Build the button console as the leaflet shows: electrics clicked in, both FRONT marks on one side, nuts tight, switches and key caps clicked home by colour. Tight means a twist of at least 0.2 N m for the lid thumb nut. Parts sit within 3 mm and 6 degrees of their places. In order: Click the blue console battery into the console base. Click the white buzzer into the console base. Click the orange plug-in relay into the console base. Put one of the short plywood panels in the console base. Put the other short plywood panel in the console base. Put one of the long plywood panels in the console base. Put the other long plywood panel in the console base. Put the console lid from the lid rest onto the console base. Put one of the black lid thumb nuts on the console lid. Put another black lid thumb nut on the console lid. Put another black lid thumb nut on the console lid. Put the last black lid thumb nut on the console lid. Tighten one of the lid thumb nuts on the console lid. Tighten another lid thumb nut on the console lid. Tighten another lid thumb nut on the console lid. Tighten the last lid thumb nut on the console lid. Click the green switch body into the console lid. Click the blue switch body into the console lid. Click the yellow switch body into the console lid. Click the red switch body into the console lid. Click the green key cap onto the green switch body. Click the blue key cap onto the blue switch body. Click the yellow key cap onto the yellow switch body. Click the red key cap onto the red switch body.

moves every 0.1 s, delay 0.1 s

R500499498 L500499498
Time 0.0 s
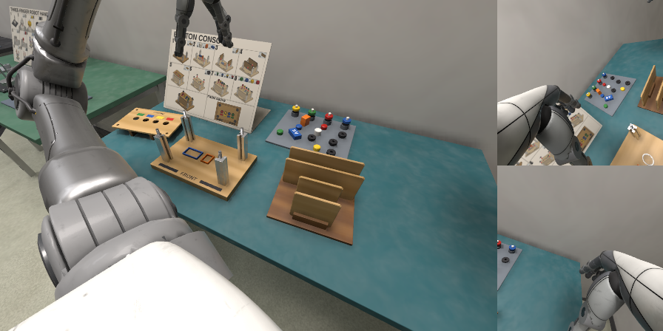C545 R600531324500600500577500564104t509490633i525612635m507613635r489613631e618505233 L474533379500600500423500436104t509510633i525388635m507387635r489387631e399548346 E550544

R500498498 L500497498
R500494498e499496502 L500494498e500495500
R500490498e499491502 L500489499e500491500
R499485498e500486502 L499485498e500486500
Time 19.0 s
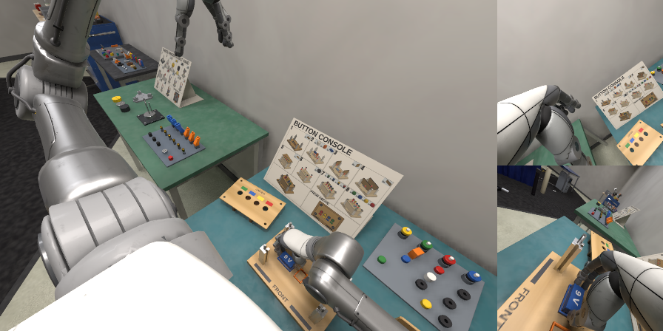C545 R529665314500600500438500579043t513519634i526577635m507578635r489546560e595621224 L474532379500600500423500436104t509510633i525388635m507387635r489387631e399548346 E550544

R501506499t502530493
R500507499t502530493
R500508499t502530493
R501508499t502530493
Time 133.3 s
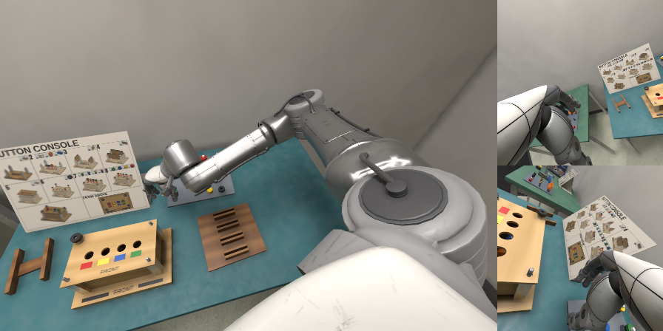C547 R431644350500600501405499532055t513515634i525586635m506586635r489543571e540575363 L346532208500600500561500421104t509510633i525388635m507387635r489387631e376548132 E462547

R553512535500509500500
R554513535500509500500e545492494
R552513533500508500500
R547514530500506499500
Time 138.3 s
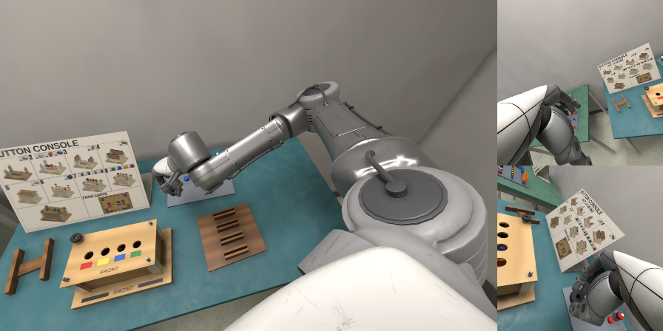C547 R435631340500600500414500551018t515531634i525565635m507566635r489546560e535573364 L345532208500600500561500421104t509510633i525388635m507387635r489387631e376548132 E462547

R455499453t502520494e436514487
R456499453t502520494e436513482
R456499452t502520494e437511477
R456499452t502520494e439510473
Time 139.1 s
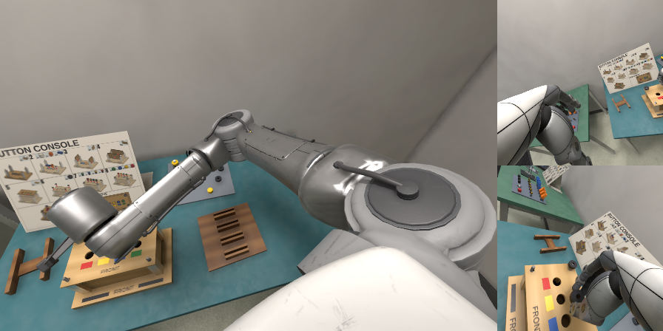C547 R399631303501600500414501551018t515531634i525565635m507566635r489547560e490580347 L346532208500600500561500421104t509510633i525388635m507387635r489387631e376547132 E462547

R467507465t501520494e464506465
R477510475t501520494e476507473
R486512484t501520494m499492497
R494508493t501520494
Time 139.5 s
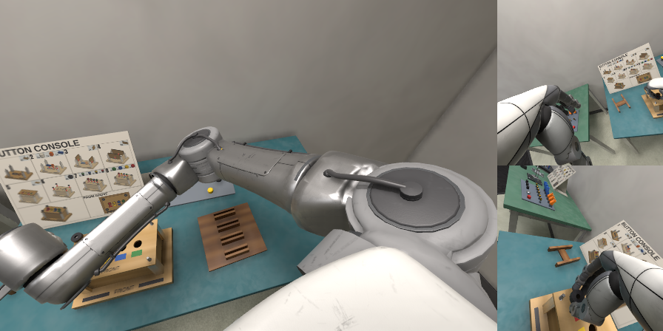C547 R384635288501600500414501551018t515531634i525565635m507566635r489547560e475582334 L346532209500600500561500421104t509510633i525388635m507387635r489387631e376547133 E462547

Rt501520494
Rt501517495i499490496m500493497
Rt500514496i499491497m500495498
Rt500514496
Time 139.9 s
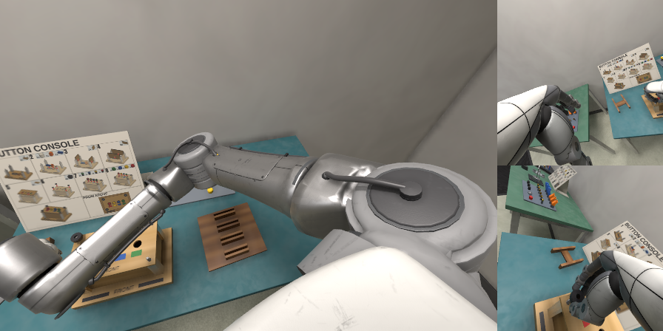C547 R382637286500600500414500551018t515531634i526565635m506566635r489547560e473584331 L346532209500600500561500421104t509510633i525388635m507387635r489387631e376547132 E462547

Rt500514496i498492497
Rt500514496
R502499501t500514496
Rt500514496
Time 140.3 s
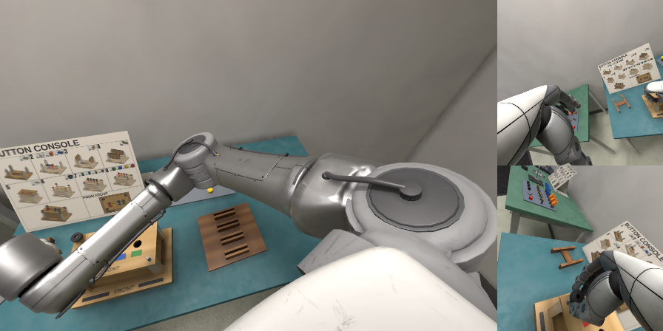C547 R382637286500600500414500551019t515531634i526565635m506566635r489547560e474584331 L346532209500600500561500421104t509510633i525388635m507387635r489387631e376547132 E462547

Rt500514496
Rt500514496
Rt500514496
R501500499t500514496
R501503499t500514496
R501504499t500514496
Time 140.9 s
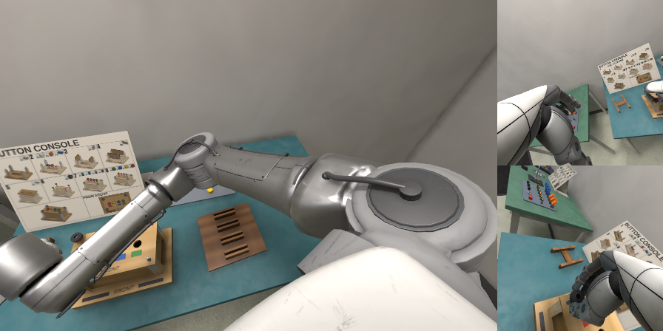C547 R382637286500600500414500551019t515530634i526565635m506566635r489547560e474584331 L346532209500600500561500421104t509510633i525388635m507387635r489387631e376547132 E462547

R501504499t500514496
R501504499t500514496
R501504499t500514496
R501503500t500514496
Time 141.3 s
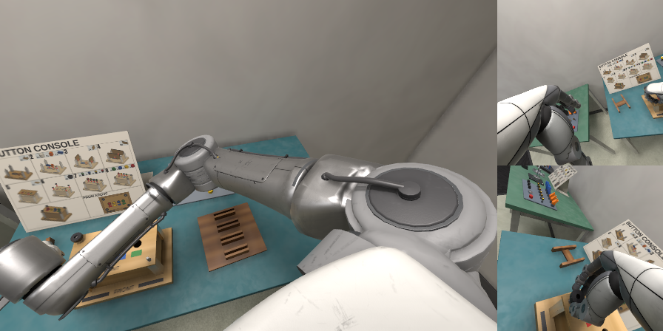C547 R382640286500600500414500551019t515530634i526565635m506566635r489547560e474585330 L346532209500600500561500421104t509510633i525388635m507387635r489387631e376547132 E462547

R502504500t500514496
R502504500t500514496
R502504500t500514496
R502503500t500514496
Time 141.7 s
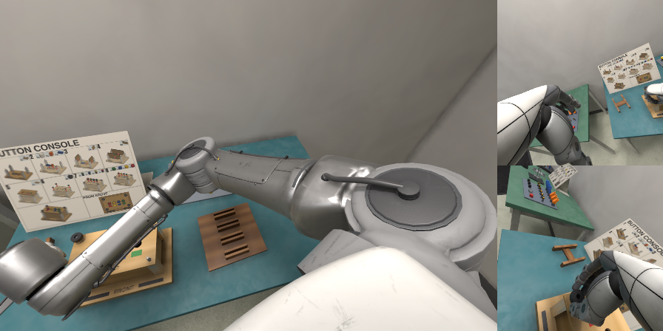C547 R382642286500600500414500551019t515531634i526565635m506566635r489547560e474586330 L346532209500600500561500421104t509510633i525388635m507387635r489387631e376547132 E462547

R502502500t500514496
Rt500516496i498490497m500494498
Rt500518495i498489497m500493497
Rt501520494i498488496m500492497
Rt500514496i499491497m500494497
R502499500t500504499i499498499m500498499
Rt500499500i500501500m500501500
hold
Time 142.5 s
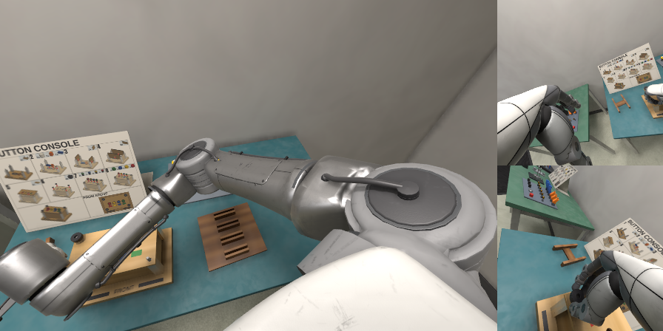C547 R382642286500600500414500551021t515530634i526567635m507567635r489547560e474587330 L346532209500600500561500421104t509510633i525388635m507387635r489387631e376547132 E462547

Rt500499500i500501500m500501500
R501498500t500499500m500501500
R501496500t499497500i499503500m500503500
R501489500t499493500i500510500m500509500r500498504
R503480501t499491500i500513500m500512500r500499505e497488504
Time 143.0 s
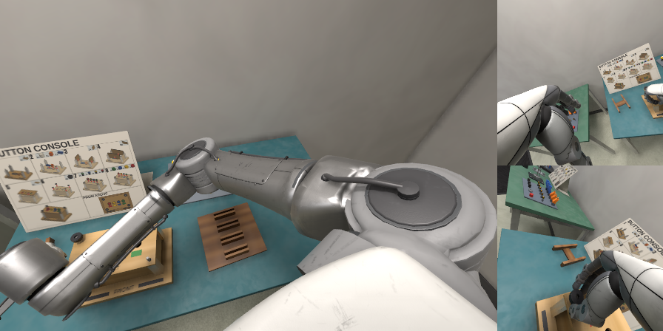C547 R382641286500600500414500551026t515527634i526569636m507570635r489547560e474587330 L346532209500600500561500421104t509510633i525388635m507387635r489387631e376547132 E462547

R508470508501501500500t498489500i500513500m500512500r500499506e501483511
R515465517501502500500t498491500i500510500m500510500r500499506e508482519
R527471531500502500500t499495500e522486529
R536480543500502500500t500499500r500498504e535490536
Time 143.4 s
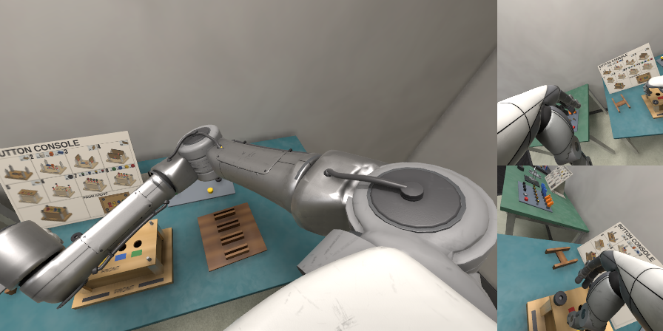C547 R386630291499600501415499553053t513516634i526585636m507584635r489545568e476581335 L346532209500600500561500421104t509510633i525388635m507387635r489387631e376547133 E462547

R542492550500503500500e543495536
R543500551500504499500e548499533
R542506551500504499500e550500529
R542509550500503499500e552500526
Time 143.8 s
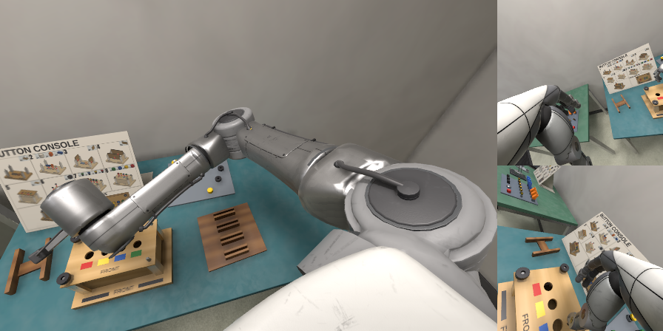C547 R402627311499600500417499556055t513515634i526586636m507586635r489543571e493579349 L346532209500600500561500421104t509510633i525388635m507387635r489387631e376548132 E462547

R542511549500503499500e554500523
R542510550500504500500e554497519
R542509551500505500500
R542510550500505499500
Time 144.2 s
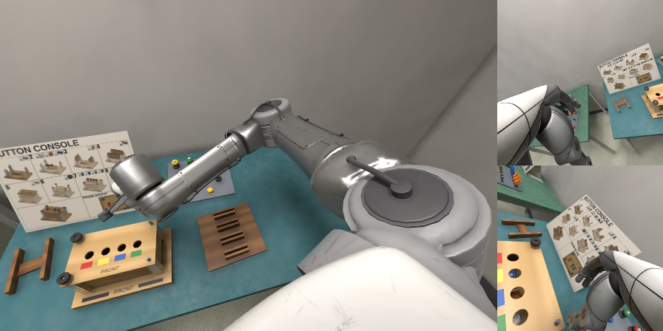C547 R422632335499600500421499561054t513515634i526586636m507586635r489543571e522578361 L346532208500600500561500421104t509510633i525388635m507387635r489387631e376548132 E462547

R542510549500504499500
R542510549500504500500e551491506
R542510550500504500500e550488504
R542510550500504500500e547488501
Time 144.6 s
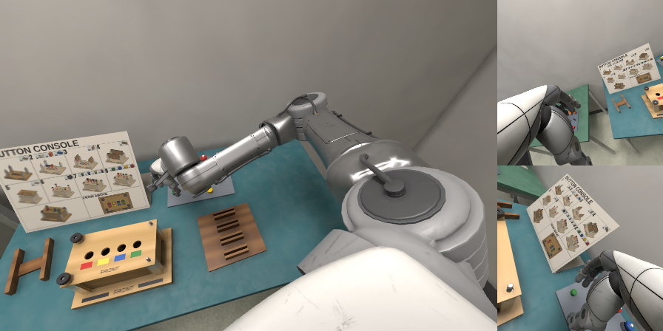C547 R439637356500600500425500566054t513515634i526586636m507586635r489543571e544575363 L346532208500600500561500421104t509510633i525388635m507387635r489387631e376548132 E462547

R542511549500504500500e543491498
R541513549500504500500e539490497
R540518548500503500500e535494495
R538522546500503500500e529498494
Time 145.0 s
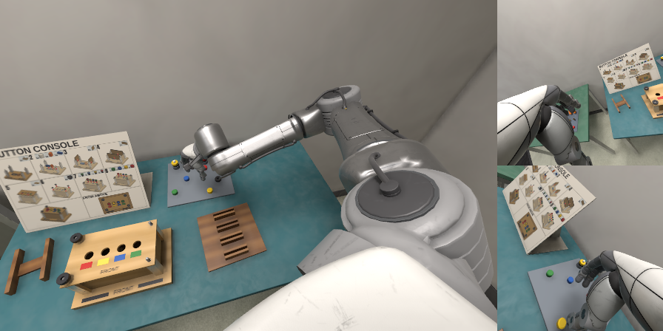C547 R455643376500600500428500569054t513516634i526586636m507586635r489543571e561571362 L345532208500600500561500421104t509510633i525388635m507387635r489387631e376548132 E462547

R533526538501503501500e521503494
R525528529e513509494
R516527517500501500500
R508522508500501500500
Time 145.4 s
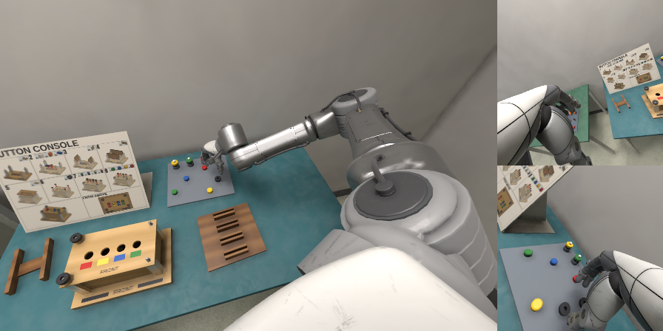C547 R465653388500600500430500571054t513516634i526586636m507586635r489543571e567572360 L345532208500600500561500421104t509510633i525388635m507387635r489387631e375548132 E462547

R503513502
hold
R501499500
hold
R501500500t500503500i500498500m500498500
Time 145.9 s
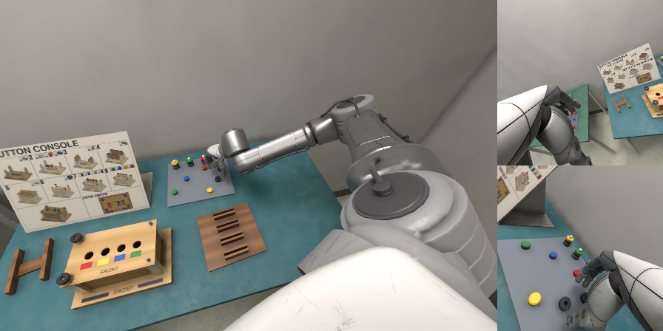C547 R466657390500600500430500572054t513516634i526586636m507586635r489543571e567576359 L345532208500600500561500421104t509510633i525388635m507387635r489387631e376548132 E462547

R501502500t501506500i500495500m500495500
R501505500
R501510500t501504500i500494500m500495500
R500514500t501504500i500494500m500495500
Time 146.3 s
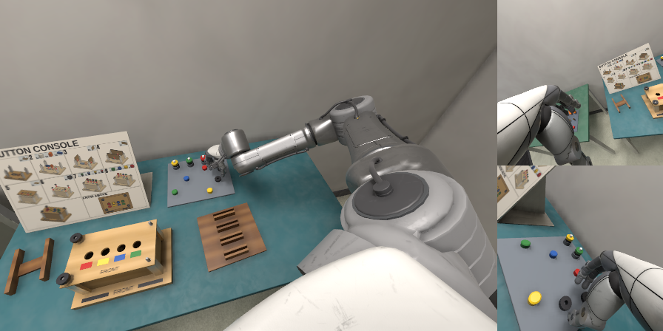C547 R466660390500600500430500572044t514521634i526581636m507581635r489543571e567577359 L345532208500600500561500421104t509510633i525388635m507387635r489387631e376548132 E462547

R500516500i500494500m500495500
R501517500t501503500i500494500m500495500
R501517499t501503500i500494500m500495500
R501515499t501504500i500494500m500495500
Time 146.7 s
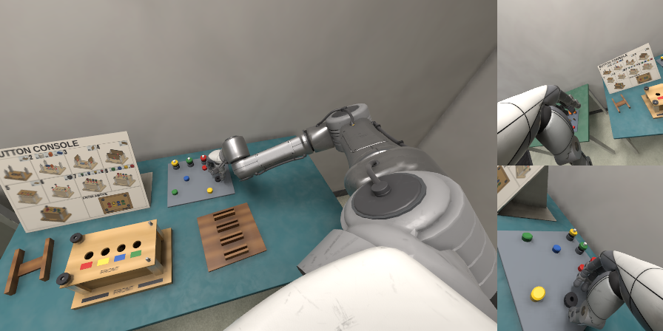C547 R466666390500600500430500572034t514524634i526574636m507575635r489543571e565581358 L345532208500600500561500421104t509510633i525388635m507387635r489387631e376548132 E462547

R501511500i500494500m500495500
R501507500t501504500i500494500m500495500
Rt501504500i500494500m500495500
R501501499i499494500m500495500
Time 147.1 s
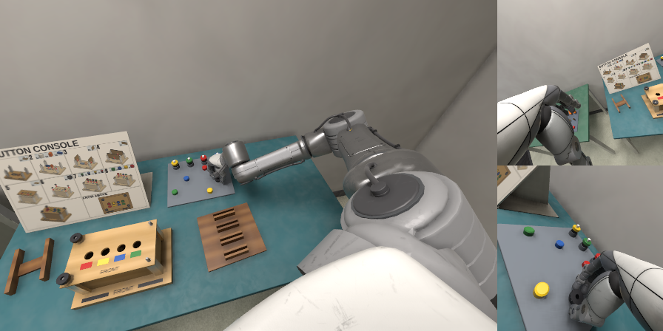C547 R466671390500600500430500572023t515528634i526567636m507569635r489543571e564585356 L345532208500600500561500421104t509510633i525388635m507387635r489387631e376548132 E462547

R501500499t500499500i499499499m500495500
Rt500502500i499497499m500499500
Rt501511498i499493498m500497498r500501499
Rt502520495i499490497m500494497r500500497
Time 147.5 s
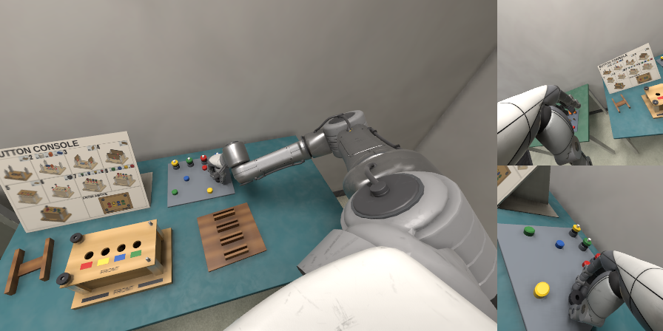C547 R466671390500600500430500572022t515527634i526565636m507566636r489543571e564585356 L345532208500600500561500421104t509510633i525388635m507387635r489387631e376548132 E462547

Rt502521494i498489497m499493497r500500497
Rt502521494i498488496m499492497r500500497
R501498500t502521494r500500497
R501489499t502520494r500500497e499491504
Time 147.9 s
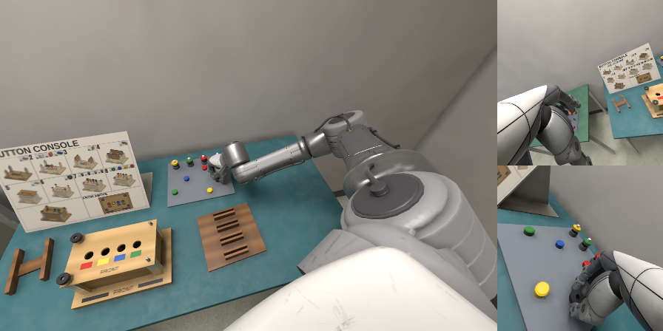C547 R466671390500600500430500572019t515530634i527564636m506565635r489544567e564585356 L345532208500600500561500421104t509510633i525388635m507387635r489387631e376548132 E462547

R498479495t502520494r500501497e500486506
R490472483t502521493i497487495m500491496r500501497e497487506
R482470470t502521493r500501497e492492505
R473469458t502522493r500501497e484497505
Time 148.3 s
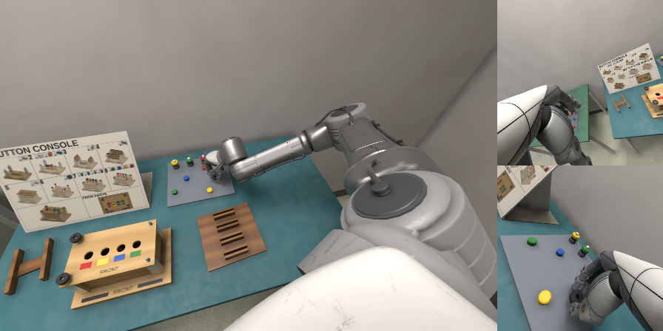C547 R463662385500600500430499572018t515530634i527564636m506565635r489544563e565581358 L345532208500600500561500421104t509510633i525388635m507387635r489387631e375548132 E462547

R469471451t502522493e476502505
R467473448t502522493r500501498e469506504
R466475446t502522493r500501499e464508503
R465475446t502522493e458508502
